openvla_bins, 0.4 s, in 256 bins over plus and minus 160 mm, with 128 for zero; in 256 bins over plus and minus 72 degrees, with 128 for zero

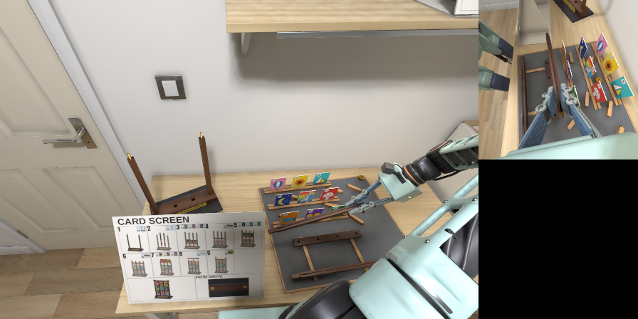R 377 156 761, -58 58 58, -18 -78 60, 14. Base. Camera 829, 0 -69 -72

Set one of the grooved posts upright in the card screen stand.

66 87 116 137 140 116 0 128 128 128
